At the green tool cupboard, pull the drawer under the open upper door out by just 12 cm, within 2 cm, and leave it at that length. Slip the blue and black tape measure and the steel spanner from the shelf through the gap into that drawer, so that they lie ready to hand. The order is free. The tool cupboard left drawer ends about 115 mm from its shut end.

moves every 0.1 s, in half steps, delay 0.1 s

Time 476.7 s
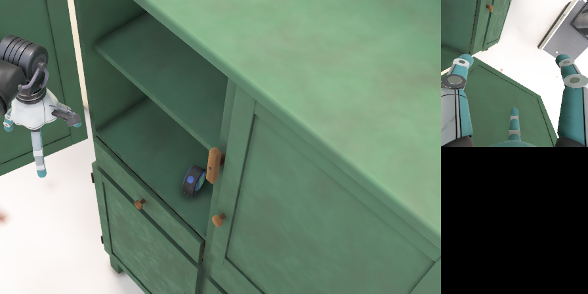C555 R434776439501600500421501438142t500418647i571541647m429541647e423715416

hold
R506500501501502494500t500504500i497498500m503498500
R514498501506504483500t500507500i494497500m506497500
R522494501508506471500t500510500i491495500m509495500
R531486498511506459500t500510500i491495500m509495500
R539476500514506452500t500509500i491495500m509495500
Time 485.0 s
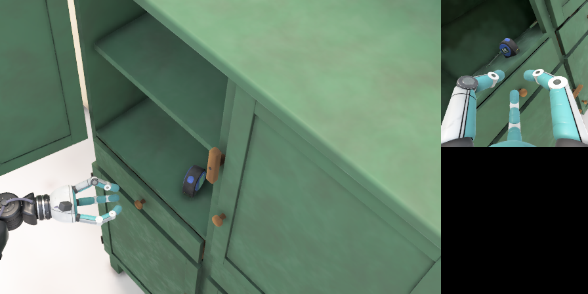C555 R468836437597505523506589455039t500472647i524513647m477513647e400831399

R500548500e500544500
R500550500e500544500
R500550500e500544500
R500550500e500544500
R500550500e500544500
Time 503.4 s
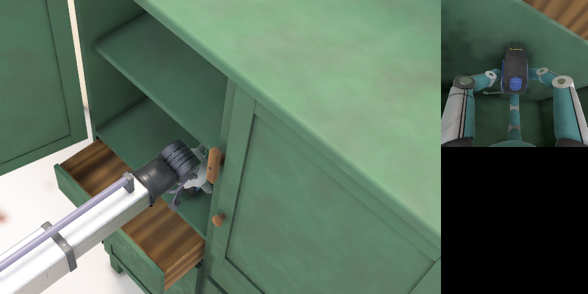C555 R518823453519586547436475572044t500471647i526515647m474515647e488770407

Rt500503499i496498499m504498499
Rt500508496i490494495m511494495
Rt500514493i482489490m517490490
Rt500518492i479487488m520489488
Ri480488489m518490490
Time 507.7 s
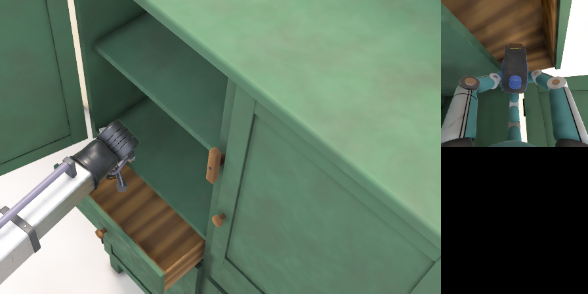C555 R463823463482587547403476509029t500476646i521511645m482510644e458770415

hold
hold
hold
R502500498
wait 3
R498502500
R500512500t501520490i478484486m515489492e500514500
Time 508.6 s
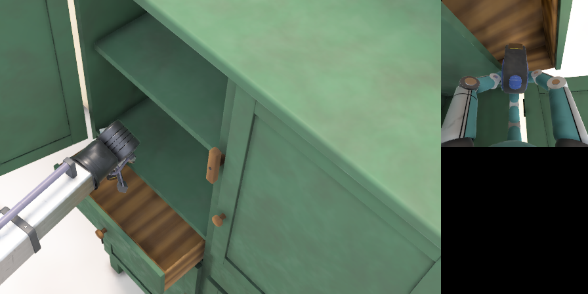C555 R463823463482587547404475509029t500476645i521511645m482510644e458770415

R500528500e500530500
R500542498e500540502
R500554498e497546504
R500556500e499546506
R500554500e499544506
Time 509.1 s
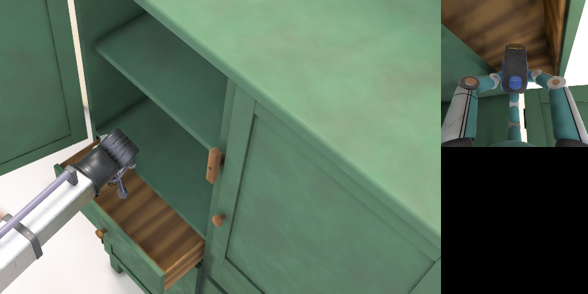C555 R463833463483587546403476510029t500476645i521511645m482510645e458780415

R498552500e500544502
R498552498e500544502
R500552500t501521489m514489492e500544500
R500552500e500544502
R500552500e500544502
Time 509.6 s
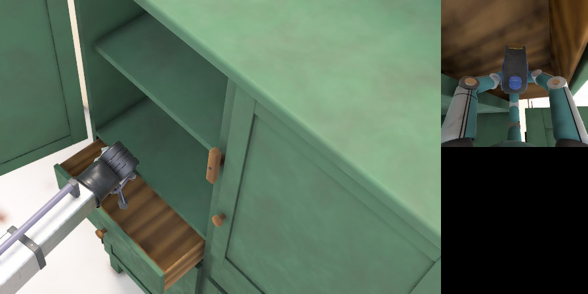C555 R463845463483587546403476510029t500476645i521511645m482510645e458793415

R500548498e500544498
R500538498e503544495
R500524498e501528496
hold
R500498500
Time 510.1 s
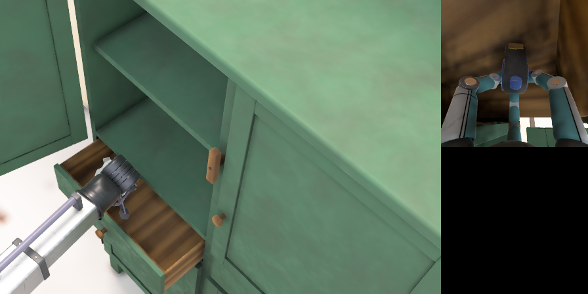C555 R463855463482587547404475509029t500476645i521511645m482510645e458801414

hold
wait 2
R500500500t500511495i488491494m507495497
Rt500501500i499500500m501500500
Rt500499500i501500500m499500500
Rm499500500
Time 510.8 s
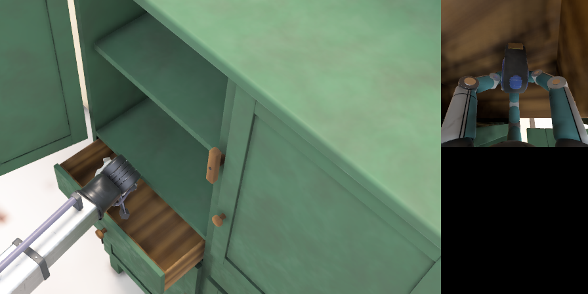C555 R463854463482587547404475509032t500474646i522512646m481511645e458801415

Rt500500499i500500499
Rt500500499m499501499
Rt500496500i503502500m495503500
Rt500493500i505504500m493505501
Rt500494501i505504501m493505502
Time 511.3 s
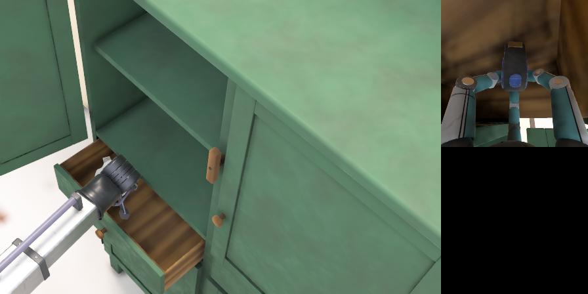C555 R463854463482587547404475509040t500470646i525514646m477512645e458801415

Rt500497501m495504502
Rm497502501
R502500500m498501500
hold
R502500502
hold
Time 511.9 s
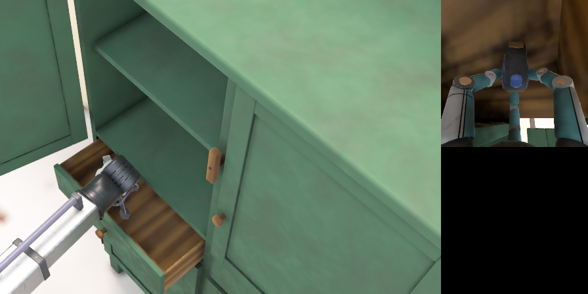C555 R463854463483587547403476509049t500467647i528516646m472516646e459801415

hold
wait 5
R500496500
R500482500e500484500
R500464500e500466500
R500450500e500456498
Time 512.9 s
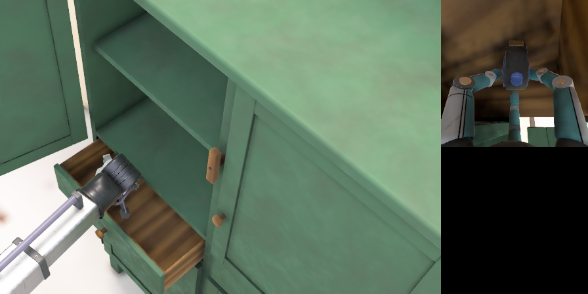C555 R463851463482587547404475509049t500467647i528516646m472516646e459797415

R500446500e501454494
R500446500e501456496
R500452500e500456500
R498466500e497464504
hold
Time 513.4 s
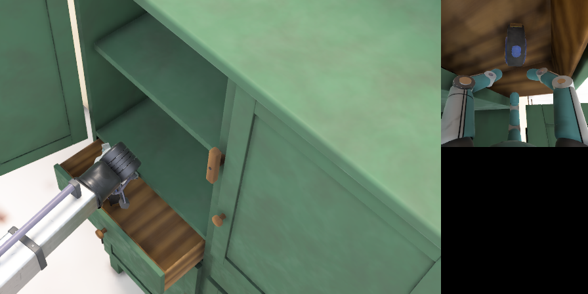C555 R464839463482586547404475509049t500467647i528516646m472516646e459785415

R500498500
hold
hold
R503490495508506502500
R508480489518514504500
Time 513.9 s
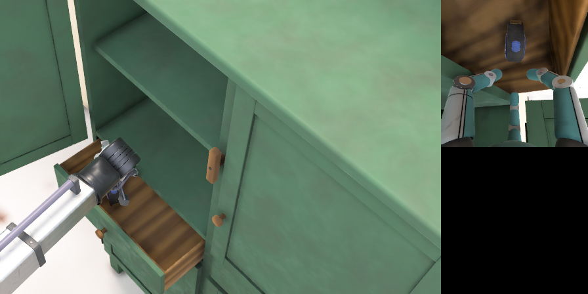C555 R463838463483586547404475509049t500467647i528516646m472516646e459785413

R514466482527522506500
R518456481533526507500
R523448478537526508500
R523442476537526508500
R523448478533522507500
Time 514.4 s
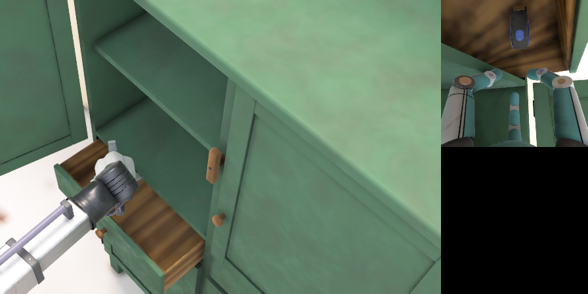C555 R468827459490568572409465521049t500467647i528516646m472516646e457785394

R518458483527516506500
R510476492516510503500
R503490496
hold
hold
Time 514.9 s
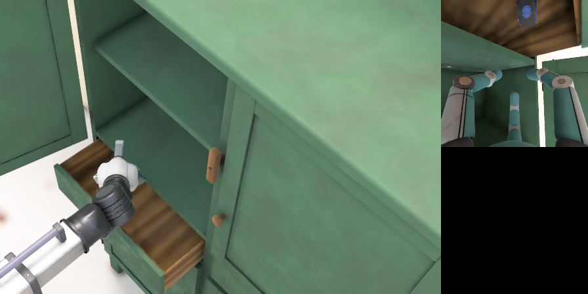C555 R472820456497556583412458524049t500467647i528516646m472516646e456785387

hold
Rt500493502i506504502m494504502
Rt500477504i520511504m480512504
Rt500461502i534519502m467519502
Rt500462499i536520499m464520499
Rt500474497i526515496m474515496
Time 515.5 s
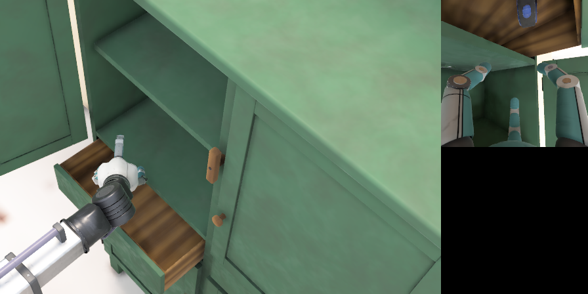C555 R472820456496556583412458524117t500432650i558533650m443533650e456785387

Rt500485496
Rt500492498
hold
Rt500501500
R505498503500500498500t500512500i497498500m503498500
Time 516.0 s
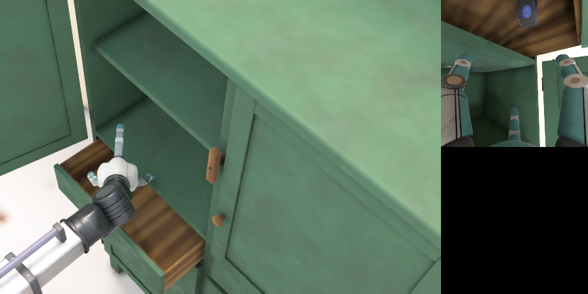C555 R472820456496556583412458524142t500417647i571541647m429541647e456785387

R514494509503500495500t500513500i494497500m506496500
R527492516505500495500t500511500i491495500m509495500
R537490520506502493500t500508500i491495500m509495500
R546492526505504495500t500506500i491495500m509495500
R553492530504506499500t500505500i491495500m510494500
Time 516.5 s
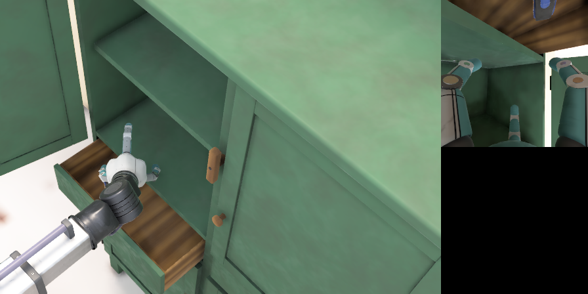C555 R481817462500552585411462524117t500435647i558533647m442533647e462785391

R559494531504510501500t500504500i491495500m510494500
R561498531502512502500t500505500i491495500m510494500
R561500531499512506500t500506500i490494500m509495500
R561500531499510506500t500507500i490494500m510494500
R561500531499510506500t500507500i490494500m510494499
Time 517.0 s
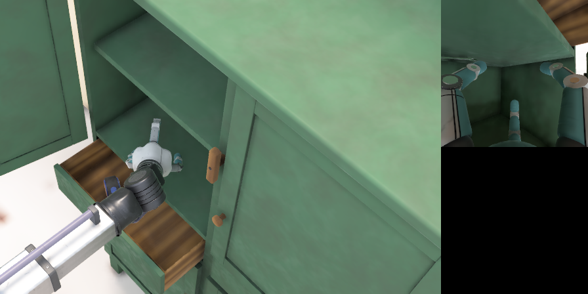C555 R496817469506552585415458531092t500442647i546526647m455526647e474785399

R560502533499512506500t500508500i490495497m510494496
R560502533499512504500t500508499i495497498m504498499
R559500531500512502500t500508499i496498496m504498496
R561500529500510502500t500508499i498498497
R561500531500510502500t500505500
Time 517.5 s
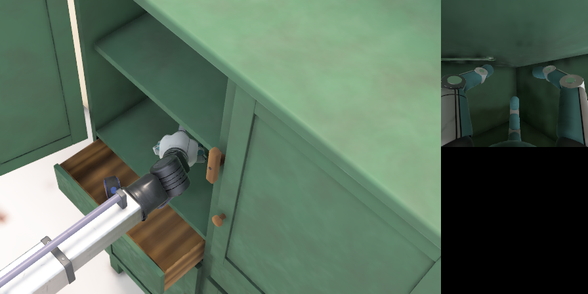C555 R514818479513552584420455541068t500455646i535520643m465520642e486785409

R561498531500510500500t500505498i499499499
R561498529500510498500t500502500i498499500m502499500
R562498527500510498500t500507499i492496498m508495498
R561498529500510498500t500501498i500500499m499500500
R562498527500510498500t500502499i497499499m503498499
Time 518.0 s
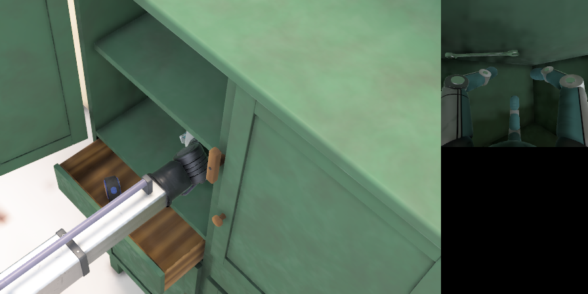C555 R529817486521552583423456547057t500461645i531518641m470517641e498785418

R562502525498510498500t500507498i492496498m508496498
R557506522496510499500t500500498i503502501m497502501
R547510520494508501500
R536512514494506501500
R527510510493506503500
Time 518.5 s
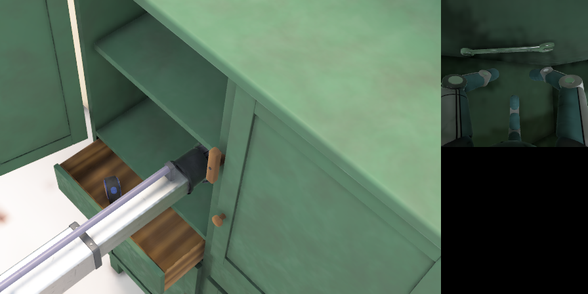C555 R544819491527555579427458554062t500461642i533520642m466519642e508785426

R515508505496504501500
hold
R500500500
hold
hold
R504504511498500502500
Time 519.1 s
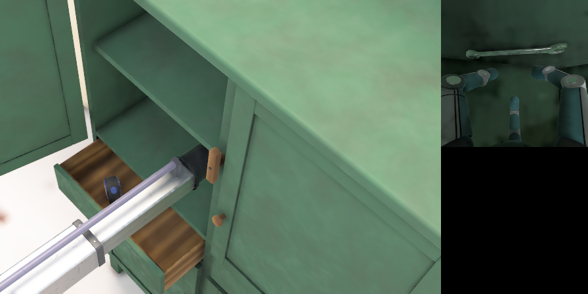C555 R546820492528557577428459556064t500460642i535520642m465520642e509785428

R511510527493498503500
R515518536489496504500
R513522533487496503500
R511522527485496505500
R508524520485496505500
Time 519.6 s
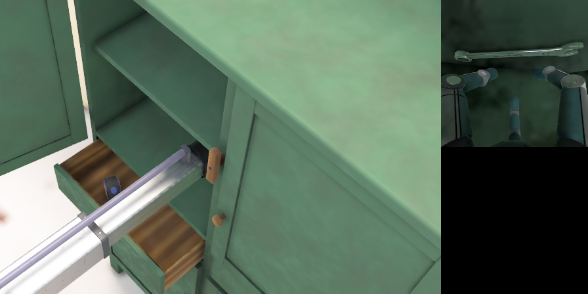C555 R548825499524565572428462558064t500460642i535520642m465520642e515785438

R505522513487496505500
R501518506489498504500
R500510502491500502500
hold
hold
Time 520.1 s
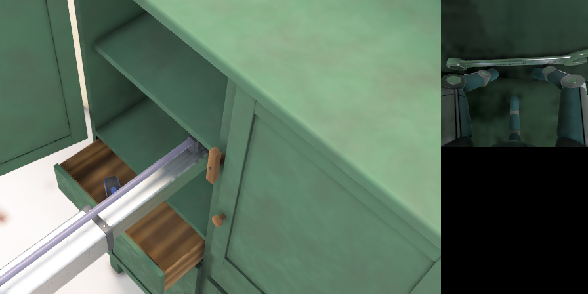C555 R549829501521572566428466560063t500462641i534520642m465520642e518785443

Rt500498501
Rt500497501
R495502497
R489500494502500500500t500496501
R482500486
R478500479502502500500t500496501
R471500471t500496501
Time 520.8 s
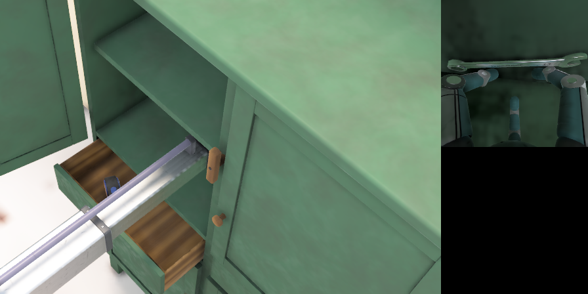C555 R547829499522571567428466560063t500461642i535520642m465520642e515785440

R466500466502502502500
R463502464502502502500t500496501
R459502461
R457502460500502500500
R459502461
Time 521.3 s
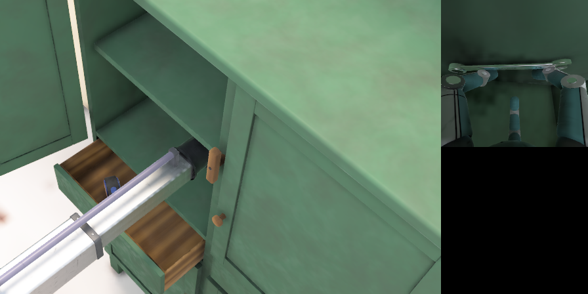C555 R538829490523571567429465561063t500461642i534521642m465520642e504785431

R463502464500502502500
R466502468i501499500
R473502474500502502500
R479502481
R486500489
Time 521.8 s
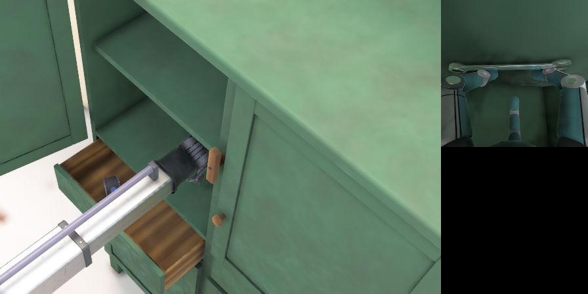C555 R530829481524571566430466562063t500461642i534521642m465520642e496785423

Rt500496500i502498500
Rt500497500
Ri502499500
hold
R500496500t500498501
R500482500t500499501e500482498
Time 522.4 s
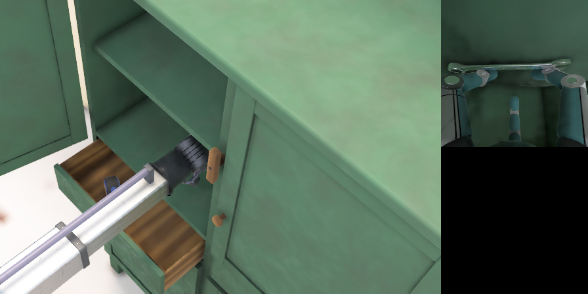C555 R529828481524571566430465562065t500459642i535519642m465520642e496785423

R500468500e500468498
R498462500t500501500i500501500e498466498
R500474500t500501500i499501500e498476498
Rt500501500
hold
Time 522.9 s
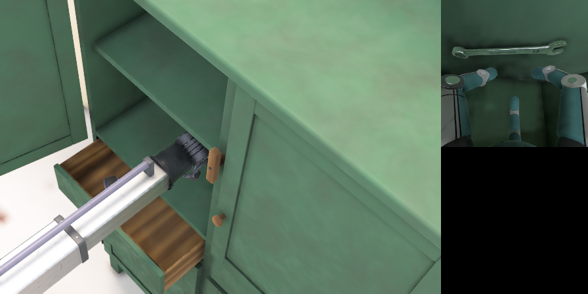C555 R529822481524571566430465562064t500460642i535520642m465520642e496778423

hold
hold
R498496498500500490500t500502498i498499498m501499498
R497492495497500477500t500506494i495498494m504498494
R496488491493500464500t500509491i493496491m507496491
R499484487489500457500t500510493i492495493m509495493
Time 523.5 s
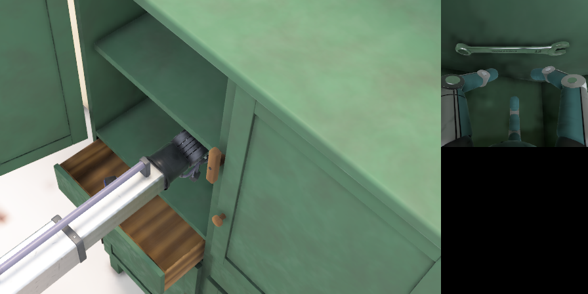C555 R528821480531569565426474563057t500464638i531518638m468518639e490778422

R495482485482500451500t500507496i491495496m509495496
R493484484475500452500t500505499i497498499m503498499
R492490482470498457500i497498499m503498499
R491496484463498462500t500503500i498499500m503498500
R493504484456498468500t500496502i494497498m506496497
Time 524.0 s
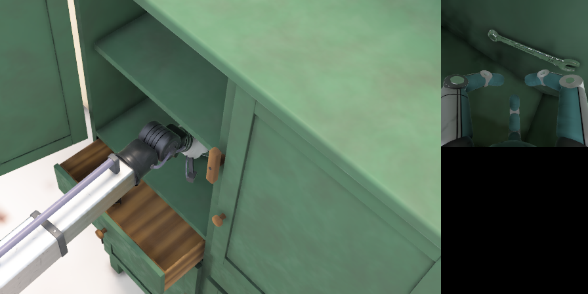C555 R528817475558563552424519561038t500473633i523513633m476514633e474778425

R492510488452500476500t500502500i499500500m501499500
R494516491448500483500t500504498i497498498m503498498
R493520494447500489500t500504499i501500501m499501501
R494520499446500497500
R493518503447502501500t500499500
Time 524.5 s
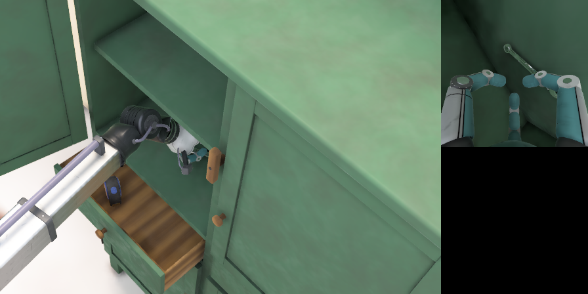C555 R526822472569570518429559539031t500476633i521512632m480512632e469779440

R497514504448504503500
R499512506452506504500
R501508504462506506500
R499504504474506507500
R500500502487504505500
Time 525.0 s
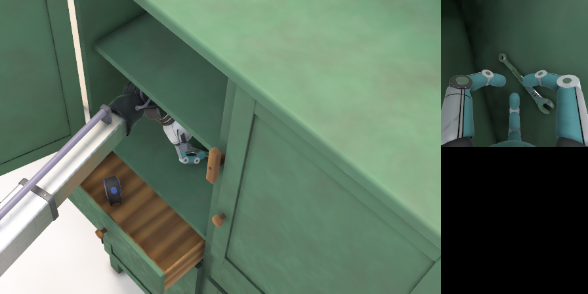C555 R526824472566574489428567518032t500475632i521512633m479512633e471779459

hold
hold
hold
R512508501501502506500
R524518501503504513500
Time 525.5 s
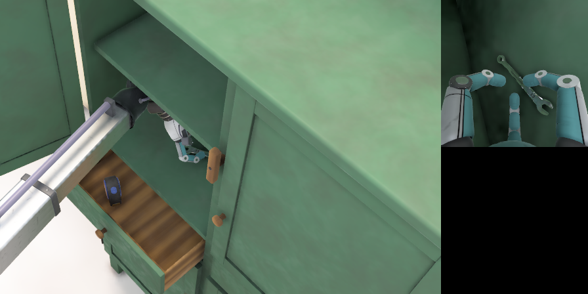C555 R526825472565575485427566517032t500475632i521512633m479512633e473778461

R529526500504506519500
R525528497506504522500
R521528498507502524500
R513526499507500526500
R506520499506500522500
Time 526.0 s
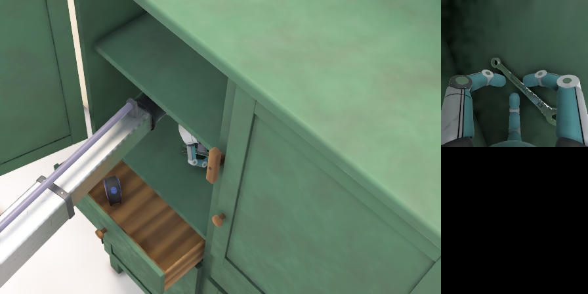C555 R532833472547588488415548523032t500475632i521512633m479512633e488779460

R500512498503500515500
R500508500
Ri501503501
R502504500500500500500i501505502m500505502
Ri501506503m499505503
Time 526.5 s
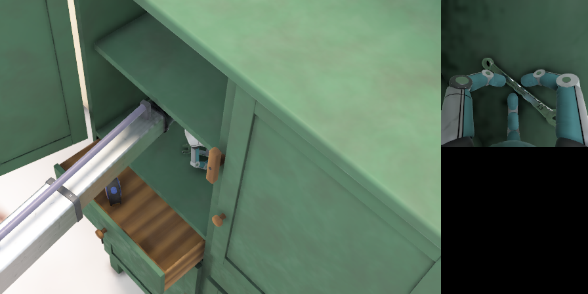C555 R531834472540591489412542523030t500475632i521508631m479508630e491778459

Rt500502500i499504503m501504503
Rt500505500i497502502m503502502
Rt500505500
Rt500505500i496502502m504502502
Rt500504500i497502502
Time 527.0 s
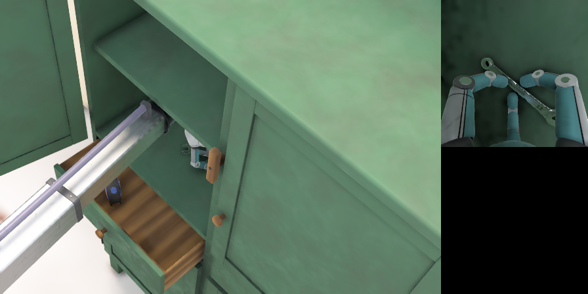C555 R531834472540591490412541523023t500480632i518507630m481507630e491778459

Rt500504500i497502502m503502502
Rt500504500i497501502m503502502
Rt500504500i497501502
Rt500504500i497501502m503501502
Rt500504500i497501502
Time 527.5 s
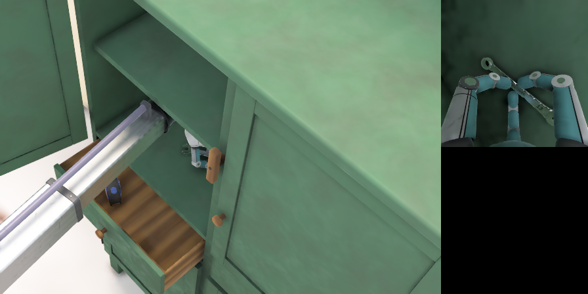C555 R531834472540591490412541523014t500486632i514506631m485506630e491778459

Rt500504500i497501502m503501502
Rt500504500i497500502m503501502
Ri497500502m501502502
Rt500503501i501502502m499503502
Rt500504501i501502501
hold
Rt500504501
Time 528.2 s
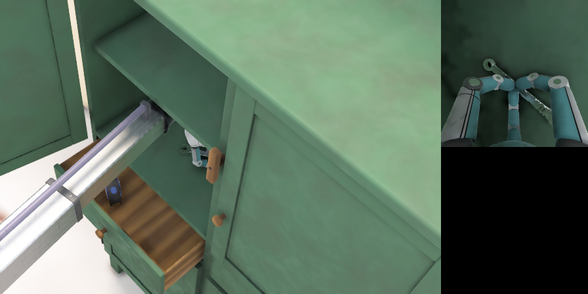C555 R532834472540591489412542523008t500492632i512506632m486506631e491778459

R502504500m499502501
Rt500499501i499500500m501501500
Rt500501500i495498498m505498498
Rt500503498i491496495m509496496
Rt500505498i490495494m510496495
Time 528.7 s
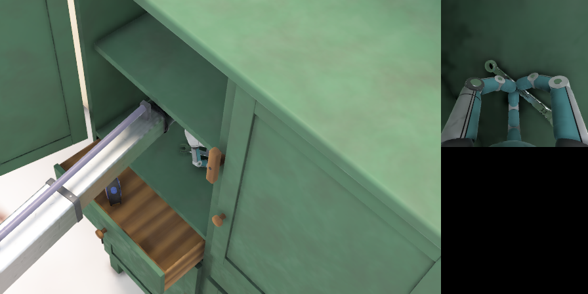C555 R531834472540591489412542523006t500494630i512505631m487505631e491779459

Rt500505498
Ri490497494
hold
R504500499
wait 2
R502496498495500495500
R501490496488500489500
R499480496481500484500
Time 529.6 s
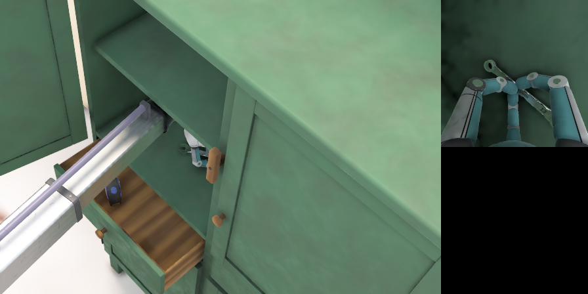C555 R531834472542590488413544522003t500497628i512504631m487505631e489779460

R495470495475498481500
R491464496472496480500
R491460496470496479500
R491458496472496480500m509497494
R493460496475496482500
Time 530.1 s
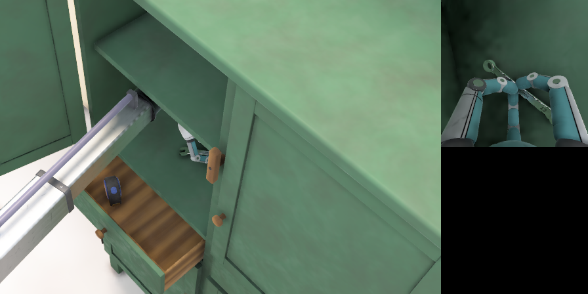C555 R530825470557576469422562507003t500497628i511504632m487505631e480779469

R495466497481496486500
R496474499486496489500
R496486497491498494500t500501501i492497495m508498496
Rt500498502i495499498m505500498
R500498500
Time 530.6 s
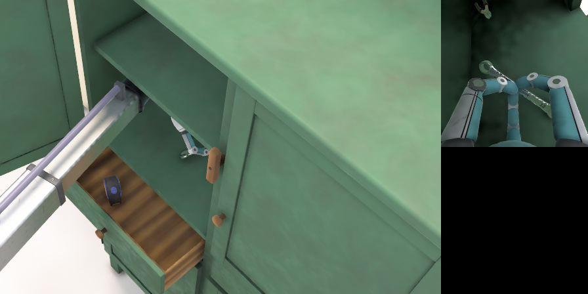C555 R529819469565565461428570496002t500498628i511504632m487504632e475779472

hold
R500500500500498500500
R497498495498490502500
R492496490496480501500
R485492483494468499500
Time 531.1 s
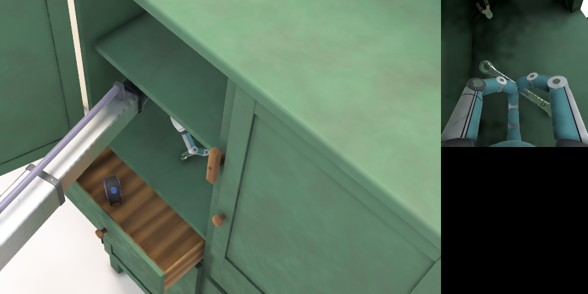C555 R529818469567564463428569491003t500497629i511505632m487505632e473779469

R479490475492462498500
R470490467490462498500
R467490462493466496500
R460492455495472497500
R456494448496480499500
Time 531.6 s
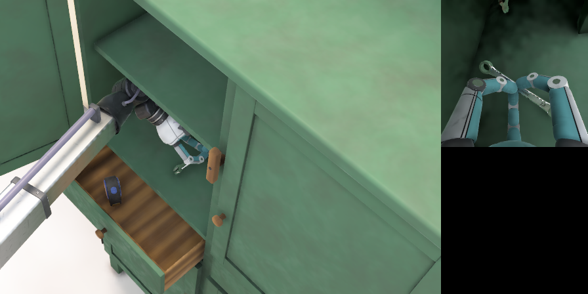C555 R521816460578560483438569463003t500497629i511505632m487505632e460779449

R449500440500492502500
R443508433503504505500
R441520430510518510500
R445528433516530513500
R449532440521534517500
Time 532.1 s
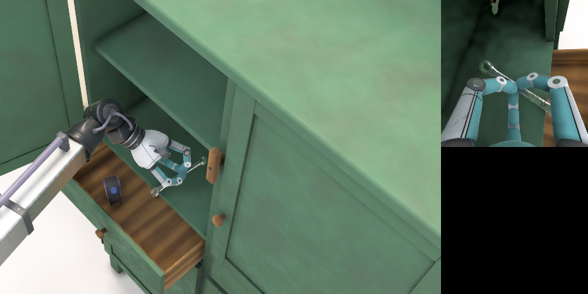C555 R508818444574565482433568469003t500497629i511505632m487505632e448778433

R453536449525536518500
R462538459526536520500
R470542469526534524500
R478542479523530527500
R484542487522526531500
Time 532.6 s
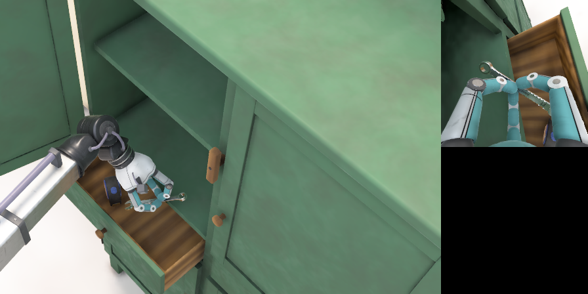C555 R496830432551583479416554511003t500497629i511505632m487505632e451779424

R489540496521518535500
R494534499521512537500
R497524504516506532500
R499514504511500525500
R500508502505498513500
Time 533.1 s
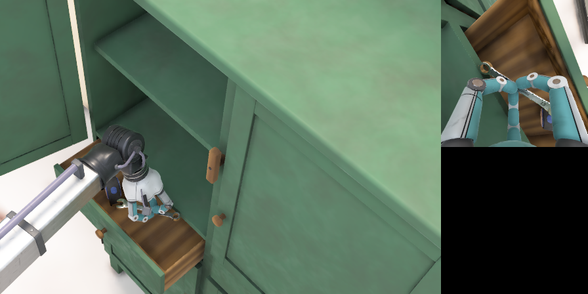C555 R494838432525596489407527526003t500497629i511505632m487505632e464778419

hold
R498500500
hold
hold
R498500500
R496500497
